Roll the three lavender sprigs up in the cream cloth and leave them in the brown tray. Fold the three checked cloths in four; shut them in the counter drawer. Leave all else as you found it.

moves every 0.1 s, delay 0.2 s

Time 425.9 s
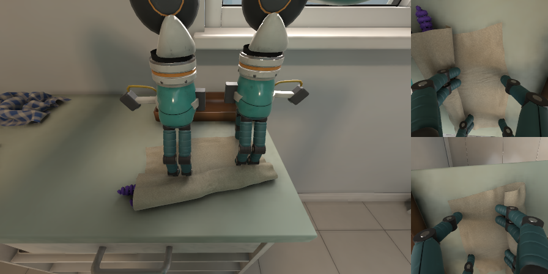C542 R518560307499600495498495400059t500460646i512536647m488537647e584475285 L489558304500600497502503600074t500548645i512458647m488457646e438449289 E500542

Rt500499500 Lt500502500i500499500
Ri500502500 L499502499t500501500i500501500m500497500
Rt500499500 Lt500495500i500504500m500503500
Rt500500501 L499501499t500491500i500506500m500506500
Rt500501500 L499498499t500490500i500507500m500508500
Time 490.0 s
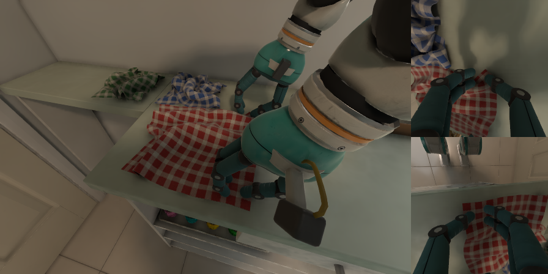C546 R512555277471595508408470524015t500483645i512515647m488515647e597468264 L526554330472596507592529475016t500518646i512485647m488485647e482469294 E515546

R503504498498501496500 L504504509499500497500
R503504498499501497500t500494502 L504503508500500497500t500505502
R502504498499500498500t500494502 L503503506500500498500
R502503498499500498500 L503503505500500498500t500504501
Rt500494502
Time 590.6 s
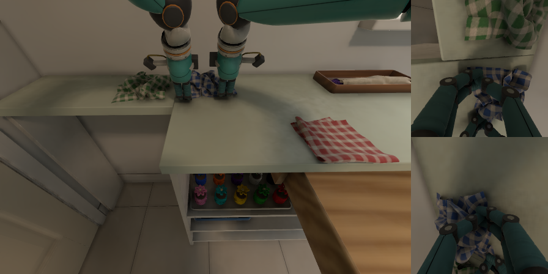C544 R514559360500590544500544410000t500501642i512501645m488502645e567493284 L486558358500590544500456590000t500499643i512498645m488498645e443462290 E500544

R501501495 L500502495e502496499
R503500491 L499502491
R504500488 L499502487
R504501485 L499502485
R504500482 L499502483
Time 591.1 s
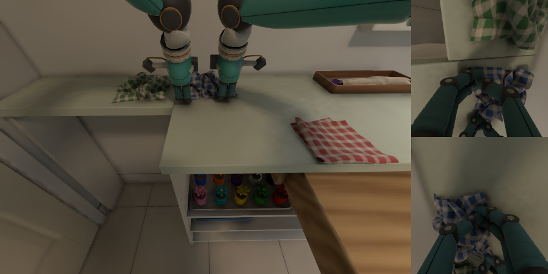C544 R515560357500590544500544410000t500501642i512501645m488502645e570494283 L486559355500590544500456590000t500500643i512499645m488498644e443461290 E500544

R505500480 L499501482
R505500480 L498501480
R504500481 L498501480
R503501481 L499501481
R502501481 L499501482
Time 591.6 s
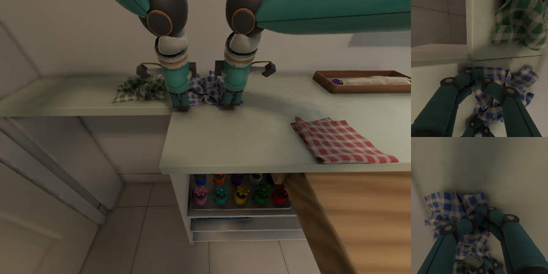C544 R517560346500590544500544410000t500501642i512501645m488502645e578496281 L486559346500590544500456590000t500500643i512499645m488499644e441456289 E500544

R503500481500500500500 L499501482e499493499
R502500480 L499501481e499493499
R502501479 L499501479e497494499
R501501478 L498501478e496496499
R502500477 L498501477e496496499
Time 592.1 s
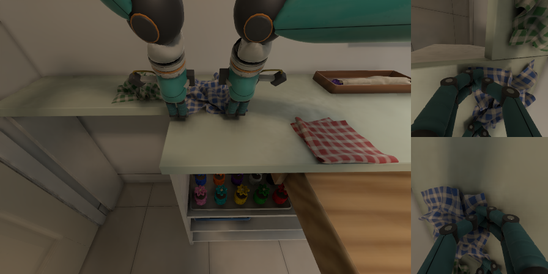C544 R518560336500590544500544410000t500501642i512501645m488502645e585497278 L486559336500590544500456590000t500500643i512499645m488499644e439452289 E500544

R502500477 L499501477e497497500
R501501477 L500501477e497498500
R501501477 L499501478e497499500
R502501478 L499501479e497499500
R501501479 L499501479e498500500
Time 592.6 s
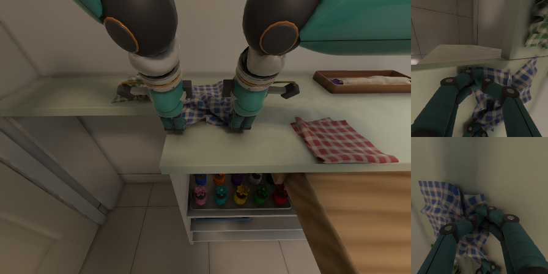C544 R519560323500590544500544410000t500501642i512501645m488502645e590499275 L485559324500590544500456590000t500500643i512499645m488499644e437450289 E500544

R501501480 L499501481e498500500
R501501483 L499501483e499501500
R501501485 L499501485e499501500
R501501487 L500501487
R500501490 L500501490
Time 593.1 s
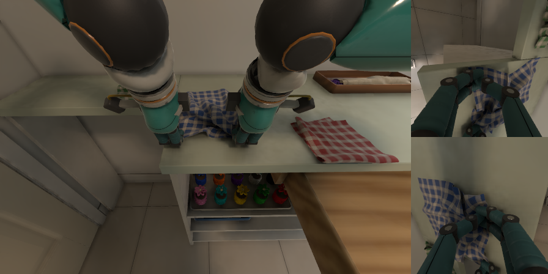C544 R520560312500590544500544410000t500501642i512501645m488501645e593501273 L485559314500590544500456590000t500500643i512499645m488499644e436450289 E500544

R500501495 L500501494
hold
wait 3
R500496499
R500492498
R500487498499500500500
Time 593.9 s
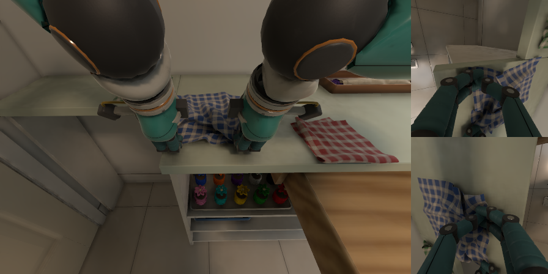C544 R520560309500590544500544410000t500501642i512501645m488501645e594502272 L484559310500590544500456590000t500500643i512499645m488499644e436450289 E500544

R500484498498500500500
R500484499498500500500
R501485499498500500500t500518488
R503487500496500500500t500512493i500490495m500490495
R505488502495500500500t500499499i500500499m500500499
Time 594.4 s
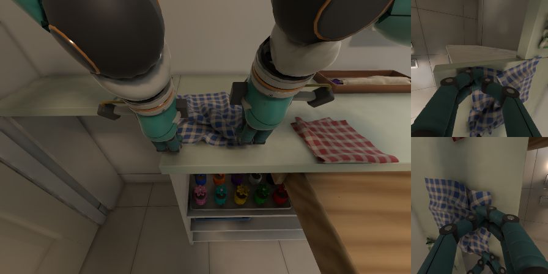C544 R520553307500591542500542409000t500501642i512501645m488502645e595498273 L484559310500590544500456590000t500500643i512499645m488499644e436450289 E500544

R506488504493500500500t500488503i500510502m500509502
R508487504491500500500t500490503i500507502m500506502
R511488505490500500500t500487503i500511502m500511502
R512489506489500500500t500493502i500505501m500505501
R513489506488500500500t500493500i500507500m500507500
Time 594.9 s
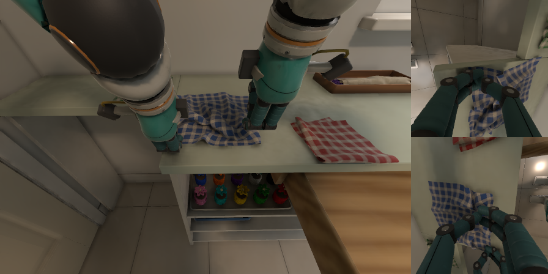C544 R523546308500595532500532405000t500493644i512507646m488507646e597493275 L484559310500590544500456590000t500500643i512499645m488499644e436450289 E500544

R513490506488500500500t500497500i500503500m500503500
R512491506489500500500t500495500i500505500m500506500
R511492506490500500500t500497500m500503500
R510494505491500500500t500495500i500505500m500505500
R508496505493500500500
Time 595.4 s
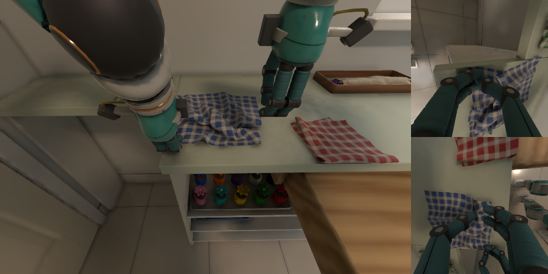C544 R530541311500599511500511401014t500484646i512515647m488515647e599487275 L484559310500590544500456590000t500500643i512499645m488499644e436450289 E500544

R504498503496500500500
hold
hold
hold
R498501498502500500500t500497500i500503500m500503500 L500493499t500482489i500515492m500514493
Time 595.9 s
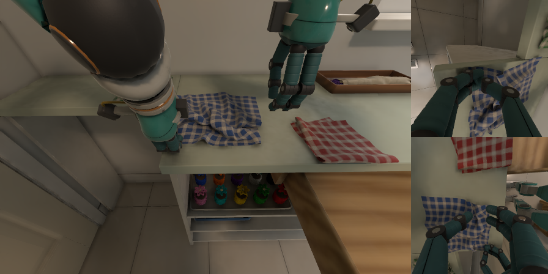C544 R533538312500600500500500400023t500479646i512520647m488520647e599485276 L484559310500590544500456590000t500500643i512499645m488499644e436450289 E500544

R495503496504500500500 L500486499t500483489i500514492
R492504495506500500500t500494500i500506500m500506500 L500483499t500489493i500509495m500509496
R489506494507500500500t500497500i500503500m500503500 L500486497t500500499i500500499m500501499e500485497
R487507492507500500500t500493500i500507500m500507500 L500491495499500500500t500517502i500486501m500486501
R485509490507500500500t500497500i500503500m500503500 L501497493497500500500t500509502i500494501m500494501
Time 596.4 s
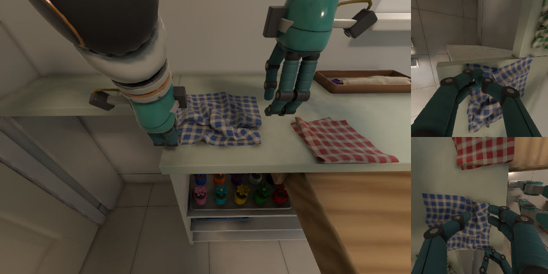C544 R531540311500600507500507400031t500475646i512524647m488524647e599486276 L484553309500590544500456590000t500500643i512498645m488498645e434446288 E500544

R483512488508500500500t500492500i500508500m500508500 L501500492495500500500t500515502i500487501m500487501
R481514487509500500500t500498500i500503500m500503500 L501500490494500500500t500506501i500495501m500495501
R481516486509500500500t500492500i500509500m500509500 L500500489493500500500t500512501i500488501m500488501
R482516486508500500500t500497500i500503500m500503500 L500500488493500500500t500504500i500496500m500496500
R486515488507500500500t500491500i500509500m500509500 L500500490495500500500t500510500i500489500m500489500
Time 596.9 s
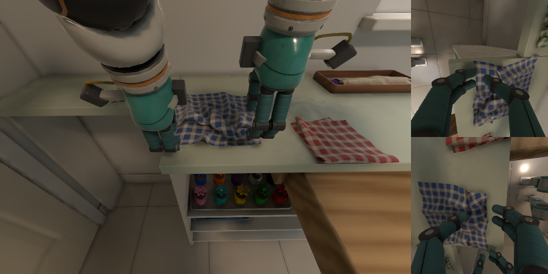C544 R521546305500598522500522402045t500468646i512531647m488531647e596491276 L485552305500593537500463593012t500515645i512486646m488486646e435443287 E500544

R490513490505500500500t500497500i500503500m500503500 L501500492497500500500t500503500i500497500m500497500
R494512492503500500500t500491500i500510500m500510500 L501502494t500510500i500489500m500490500
R497511493502500500500t500497500i500503500m500503500 L501504495t500503500i500496500m500497500
R498510494t500490500i500510500m500510500 L500507496501500500500t500511500i500489500m500489500e504504501
R498509495501500500500t500497499i500503499m500503499 L500509497502500500500t500503500i500497500m500497500
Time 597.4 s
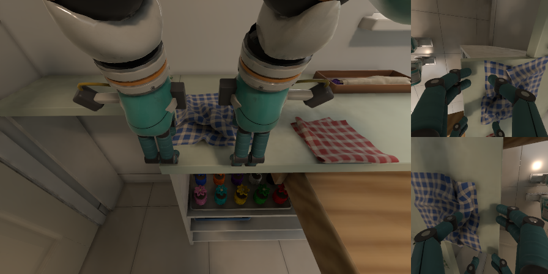C544 R516553300500595532500532405063t500459646i512540647m488540647e591498276 L485552300500595531500469595033t500526646i512476647m488476647e434442287 E500544

R499509497t500490499i500510499m500510499 L500510497502500500500t500510500i500490500m500489500
R500510498t500493500 L499511498t500515500i500484500m500484500
R500511499t500494500i500506500m500506500 L499510499501500500500t500520500i500480500m500480500
R500512498t500498500m500502500 L500511499t500502500i500498500m500498500
R500512499 L500512499t500503500i500497500m500497500
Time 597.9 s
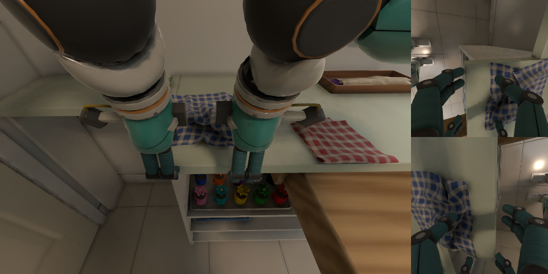C544 R515558298500594533500533406083t500449645i512550646m488550646e590501274 L485558299500594533500467594061t500540646i512462647m488461647e435446288 E500544

R500511500 L500512499t500504500i500495500m500495500
R500509500 L500509500e504506501
R500506500 L500506500499500500500i500494499
R500503499 L500504500t500503499
R500502499t500504500i500496500m500496500 Lt500497500i500503500m500503500
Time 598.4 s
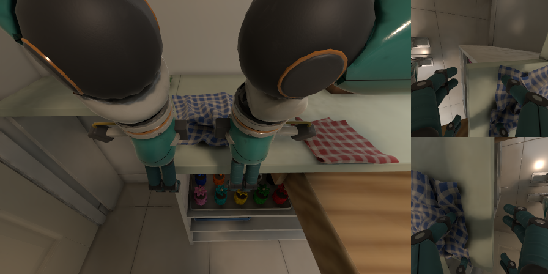C544 R515561298500594533500533406086t500448645i512551646m488551647e590501274 L485560300500594534500466594081t500550646i512452647m488451647e437449290 E500544

R500501499500500500500t500508500 L500502499500500500500t500494500i500502500m500502500
R500501499501500500500t500505500m500497500 L500501498501500500500t500487500i500506500m500507500
R501501497502500500500t500505500i500495500m500495500 L500502496502500500500t500494501m500504500
R501500495503500500500t500508500i500495500m500495500 L500502495503500500500t500500501i500505500m500508500
R502500494505500500500t500510500i500495500m500495500 L500501493503500500500t500503500i500505500m500504499
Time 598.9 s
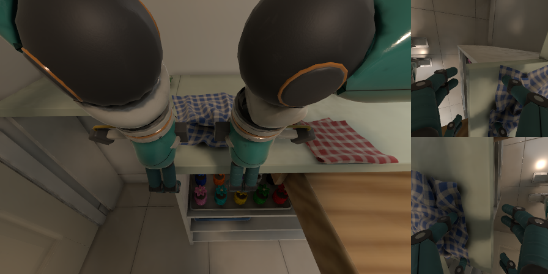C544 R515562298500594535500535406080t500450645i512548646m488547647e590502274 L485561299500593536500464593077t500548645i512454647m488454647e437450290 E500544

R502500494506500500500t500510500i500492500m500492500 L500500493504500500500t500501500i500505500m500508500
R502500493506500500500t500509500i500495500m500495500 L501500492506500500500i500505500m500505500
R502500492507500500500t500507500i500492500m500492500 L501500492507500500500i500508500m500509500
R502500492507500499500t500501500i500498500m500498500 L501499493507500500500i500505500m500505500e509507501
R501499492507500500500t500507499i500493499m500493499 L500499493507500500500i500508500m500508500
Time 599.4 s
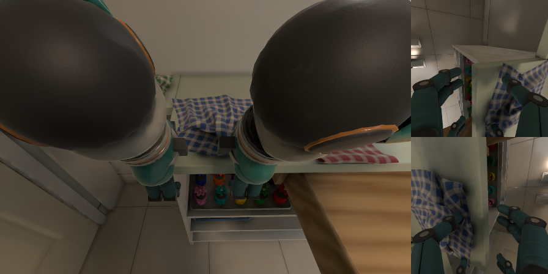C544 R516564293500590544499544410061t500461645i512539646m488539647e591506271 L485564295500590544500456590071t500550646i512461647m488463647e438456289 E500544

R501500493506500500500t500507500i500494500m500494500 L500499493506500500500i500505500
R502500493506500500500t500512500i500488500m500488500 L501500493506500500500i500509500m500509500
R501500494505500500500t500510501i500489501m500489501 L501500494505501500500i500510500m500505500
R501500495504500500500t500503500i500497500m500497500 L501500495504500500500i500505500m500505500e501511500
R500500497t500511497i500492498m500492498 L500500497i500505500m500504500e498508500
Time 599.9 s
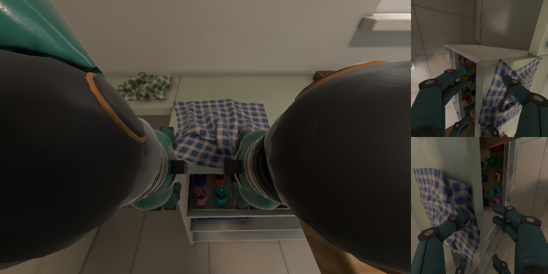C544 R517564290500584555499555416041t500471645i512529646m488529646e591509269 L485563291500584555500445584061t500550646i512471647m488473647e442460290 E500544

Rt500502500i500498500m500498500 Lt500493500i500502499m500504499
Rt500509498i500492499m500492499 Lt500485499i500508498m500508498
Rt500508498i500493499m500493499 Lt500492500i500502500m500501500
Rt500507499i500495499m500495499 Lt500488500
Rt500503500i500498500m500498500 Lt500488500
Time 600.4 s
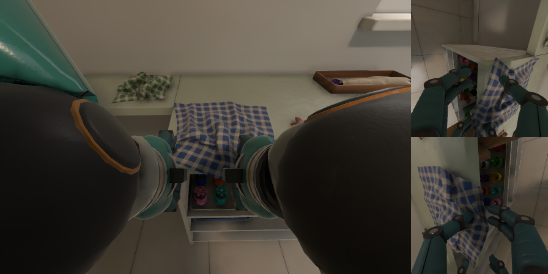C544 R517564289500582557499557418026t500478644i512521646m488521646e591510268 L485563290500582557500443582045t500541645i512479646m488480646e442463290 E500544

Rt500503500 Lt500488500
Ri500499500m500499500 Lt500488500
Lt500494498i500506498m500506498
Rt500504499 Lt500487496i500515496m500515496
Rt500503500 L500500500t500502500i500494500m500494500
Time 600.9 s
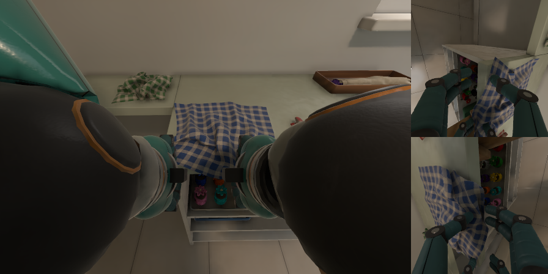C544 R517563289500582557499557418020t500480644i512517645m488517646e591510268 L485563290500582557500443582031t500527646i512479646m488478647e442463290 E500544

Rt500502500i500501501m500501501 L500497500499500500500t500509501i500486501m500487501
Rt500501500 L500494501496500500500t500507502i500488502m500489502
Ri500502501 L500491503495500500500t500511501i500487501m500488501
Rt500501500m500501500 L499491502494500501500t500503501i500495501m500495501
L499492502493500501500t500507500i500491500m500491500
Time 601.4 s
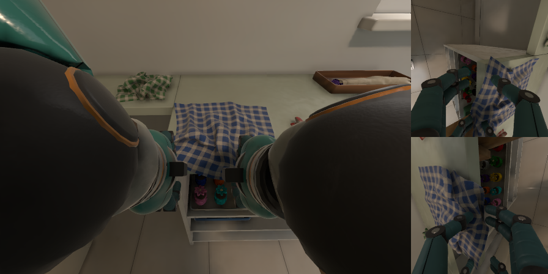C544 R517563289500582557499557418021t500480645i512518646m488518646e590510268 L486561291500584554500446584039t500530645i512474646m488474646e441461290 E500544

L500493504492500500500t500501500i500497500m500497500
L499495505492500500500m500498500
Rt500500501 L499495507492500500500t500496500i500504500m500503500e492484498
L499495507491500500500t500495499m500504499e494484497
L499495507491500500500t500497500i500502500m500502500e494485497
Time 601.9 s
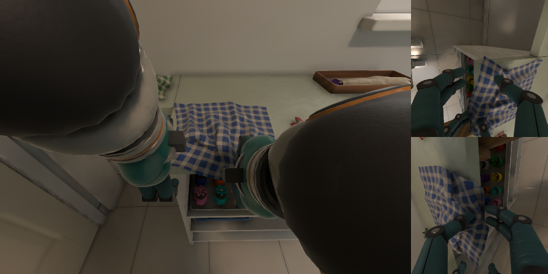C544 R517563289500582557499557418021t500480645i512519646m488518646e591510268 L485557292500591542501458591051t500535646i512466647m488467647e436453289 E500544

Rt500501500 L499496507492500500500t500497500i500502500m500502500e494488497
L499497507492500500500t500491498i500507498m500506499e495491498
L500498505493500500500t500495500i500505500m500505500e497493498
L500499503495500499500t500496500i500505500e498496499
L500501502497500499500i500501500m500501500
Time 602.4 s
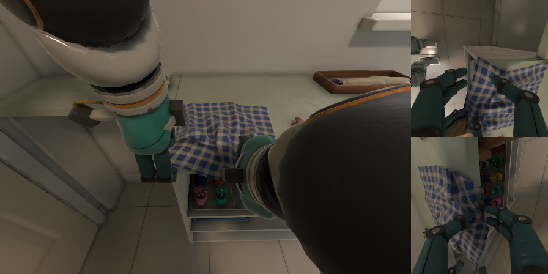C544 R517563289500582557499557418022t500479645i512519646m488518646e591510269 L485555295500596527501473596038t500527645i512472646m488472646e433446288 E500544

L500506500497500500500t500490498i500507499m500507499
L500509500t500499500i500501500m500501500
L500511501499500500500t500493498i500506499m500506499
L500510501499500500500t500505501i500498501m500499501
L499508500t500504501
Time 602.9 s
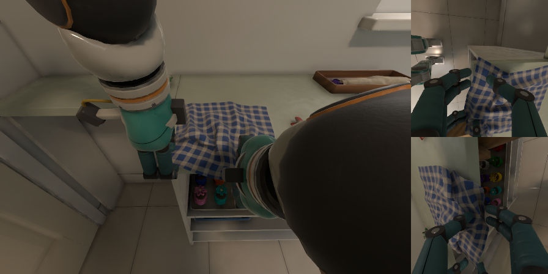C544 R517563289500582557499557418022t500479645i512519646m488518646e590510269 L485558296500598522501478598026t500521644i512478646m488477646e433446288 E500544

L500505500
hold
L500503500t500503501m500499500
L499503499501500500500
L499504497504500500500t500503502
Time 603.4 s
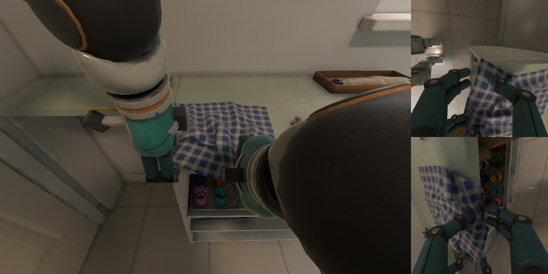C544 R517563289500582557499557418022t500479645i512519646m488518646e590510269 L485560296500598522501478598030t500523645i512476647m488477647e433449288 E500544

L499504495506500501500
L500505494508500501500e507508502
L500505494509500500500e507510502
L500505492510500500500e507513502
L500505492510500500500e508515502
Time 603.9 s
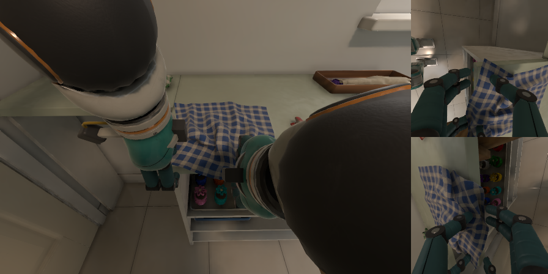C544 R517563289500582557499557418022t500479645i512519646m488518646e590510269 L485561294500594533501467594034t500528646i512476647m488476647e435451289 E500544

L500505492510500500500t500497499e509516502
L500505493510500500500t500496499e510516502
L500504493508500500500t500495499
L500503494507500500500t500495499
Lt500494499
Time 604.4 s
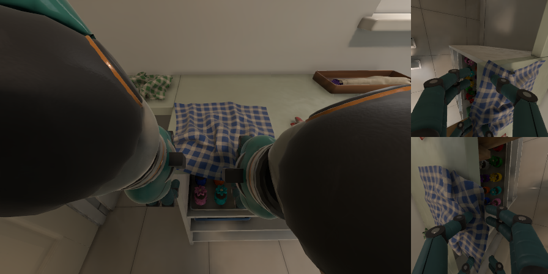C544 R517563289500582557499557418022t500479645i512519646m488518646e590510269 L485562291500586550500450586035t500529646i512476647m488476647e439459290 E500544

hold
Lt500494499
hold
Rt500502500 Lt500496499i500502500m500502500
R501502501t500505498i500497499m500497499 L500502500500500499500t500494498i500503499m500503499
Rt500506498 Lt500499500i500502500m500502500
R501501502 L500501501501500500500t500496499i500502500m500502500
